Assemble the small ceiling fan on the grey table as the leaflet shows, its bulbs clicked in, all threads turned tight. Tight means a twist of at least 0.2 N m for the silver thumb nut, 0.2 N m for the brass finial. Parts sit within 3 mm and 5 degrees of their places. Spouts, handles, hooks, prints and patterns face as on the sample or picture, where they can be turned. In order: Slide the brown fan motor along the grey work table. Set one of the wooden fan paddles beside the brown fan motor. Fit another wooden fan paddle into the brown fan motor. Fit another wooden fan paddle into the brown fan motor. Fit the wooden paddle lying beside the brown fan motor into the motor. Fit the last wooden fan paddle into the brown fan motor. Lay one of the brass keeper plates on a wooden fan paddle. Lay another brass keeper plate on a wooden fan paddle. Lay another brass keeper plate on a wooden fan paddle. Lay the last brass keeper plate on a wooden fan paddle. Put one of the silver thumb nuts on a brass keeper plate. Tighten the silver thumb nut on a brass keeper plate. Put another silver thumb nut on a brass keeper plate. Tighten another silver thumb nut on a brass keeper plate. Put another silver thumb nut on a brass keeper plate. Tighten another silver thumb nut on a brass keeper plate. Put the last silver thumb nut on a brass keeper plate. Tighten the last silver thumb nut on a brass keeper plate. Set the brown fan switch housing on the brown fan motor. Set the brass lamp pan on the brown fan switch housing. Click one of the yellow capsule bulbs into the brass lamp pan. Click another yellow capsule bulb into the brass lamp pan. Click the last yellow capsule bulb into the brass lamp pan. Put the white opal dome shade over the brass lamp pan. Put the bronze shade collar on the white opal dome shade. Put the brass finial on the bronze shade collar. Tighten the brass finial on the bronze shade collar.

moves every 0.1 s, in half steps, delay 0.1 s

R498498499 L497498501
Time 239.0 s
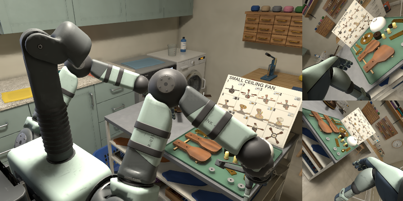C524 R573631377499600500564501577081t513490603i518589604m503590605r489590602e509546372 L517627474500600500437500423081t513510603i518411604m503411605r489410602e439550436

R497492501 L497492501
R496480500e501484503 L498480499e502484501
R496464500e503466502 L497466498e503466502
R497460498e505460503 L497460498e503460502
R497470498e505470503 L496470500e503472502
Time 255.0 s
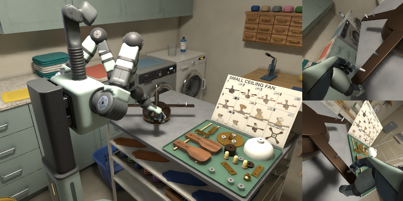C524 R504655522500600500600500499051t513508605i520570606m505571605r492534555e480544502 L453653576500600500498500400050t513492604i517430606m503430605r490429603e429546559

R497452498m500499500 L497452501t500499500
R497432498 L491432506500504500500t500499500
R495422497 L484426518500510500500
R497408498e501456416 L471426543500518500500e396464534
R498398499e525468407 L458430566500528500500e370476553
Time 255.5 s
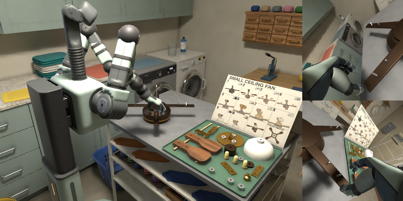C524 R504640521501600500600499499048t513509604i520570606m505570605r492534555e477535490 L451639579500600500493500400048t513491604i517430606m504430605r490429603e416537559

R499392502499500502500e537480408 L454432577500532500500e348498572
R497394501e536490421 L454434577501534498500e338532587
R498406499e525496442 L451432578503534499500e337556582
R499426497500500500500e504494460 L448432578502534501500e347564555
R498460496e494494480 L449434577502534501500e367570534
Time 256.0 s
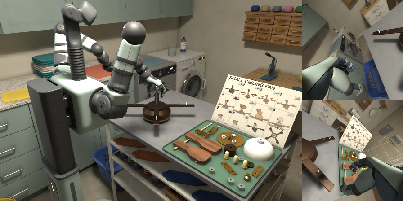C524 R504614522500600500600500499048t513509604i520570606m505570605r492534555e484530469 L439621599501600500465500406048t513491604i517430606m504430605r490429603e376540577

R498486496 L454434573502534501500e394584537
L459442564502530501500e427584537
R503500499 L466452554500524500500e455566526
L481472530502514501500e478534512
L493488507502506501500
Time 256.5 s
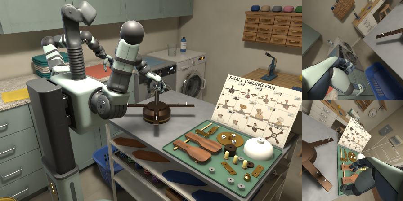C524 R504610522500600500600500499048t513509604i520570606m505570605r492534555e483530466 L428607616501600499442500418048t513491604i517430606m504430605r490429603e351560586

hold
hold
hold
hold
R520514494500494500500t500496500i499504500m500504500
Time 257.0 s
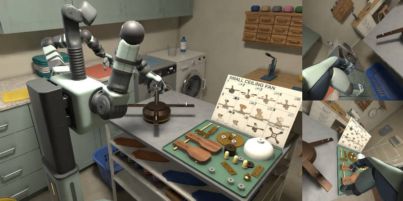C524 R504610522500600500600500499048t513509604i520570606m505570605r492534555e483530466 L428606617500600500441500419048t513491604i517430606m504430605r490429603e350562586

R546530487500486500500t500495500i499505500m500505500
R569544480500478500500
R583552477500472500500
R587556475502470501500
R583558470501470498500
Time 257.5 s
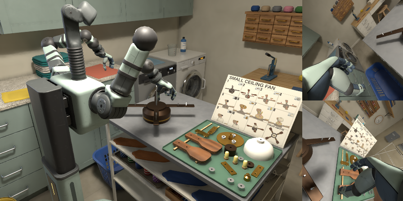C524 R519620519500600499599500517058t512505605i519574606m505574605r492534555e495534461 L428606617500600500441500419048t513491604i517430606m504430605r490429603e350562586

R575558460501470498500e578562433
R566560447501470498500e573574411
R554560433500468500500e561586389
R543560421500468500500
R528556418501470498500
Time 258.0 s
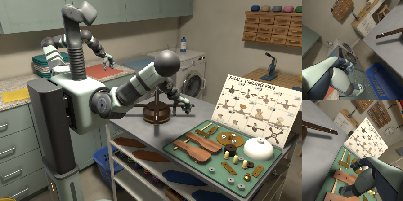C524 R537636506499600500590501543058t512504604i519575606m505575605r492534555e514551441 L428606617500600500441500419048t513491604i517430606m504430605r490429603e350562586

R517550421501474498500
R510544435500476500500
R506540454499480502500
R506538461500482500500
R506538461498484499500e474664474
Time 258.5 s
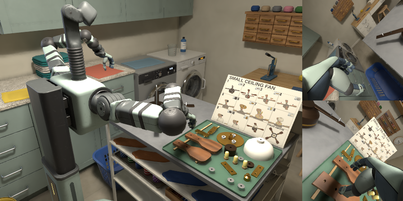C524 R542648489500600501579500562058t512504604i519575606m505575605r492534555e517591410 L428606616500600500441500419048t513491604i517430606m504430605r490429603e350562586

R501542468498484499500e466606486
R498542480497486501500e472558487
R498528492500492500500e482528491
hold
hold
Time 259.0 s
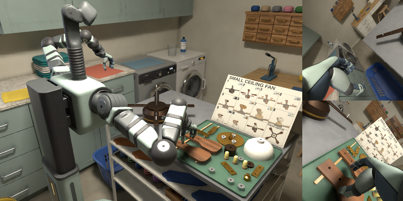C524 R543657484500600500572500570058t512504604i519575606m505575605r492534555e510618406 L428606616500600500441500419048t513491604i517430606m504430605r490429603e350562586

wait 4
R497498501
hold
hold
hold
R499518497e493504496
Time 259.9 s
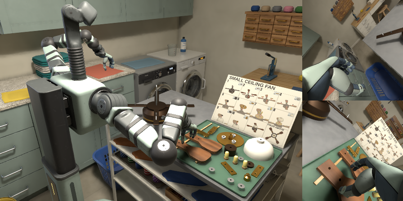C524 R543657484500600500572500570058t512504604i519575606m505575605r492534555e510618406 L428606616500600500441500419048t513491604i517430606m504430605r490429603e350562586

R500536496e486508489
R503544495e484506488
R503542495e488502490
R502536497
R498526499
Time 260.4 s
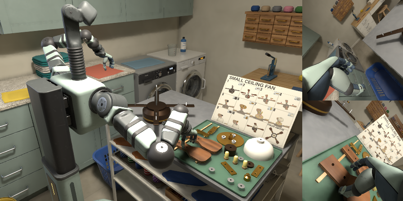C524 R544665483500600500572500570058t512504604i519575606m505575605r492534555e507619403 L428606616500600500441500419048t513491604i517430606m504430605r490429603e350562586

R498512499
R498504499
hold
Rt500502500m500498500
Rt500505500i500497500m500495500
hold
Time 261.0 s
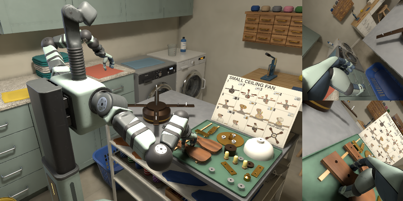C524 R544669483500600500572500570058t512505604i519575606m505574605r492534555e506620403 L428606616500600500441500419048t513491604i517430606m504430605r490429603e350562586

Rt500505500m500495500
Rt500504500i501497500m500495500
Rt500504500i501496500m500495500
Rt500504500m500495500
Rt500504500i500496500m500495500
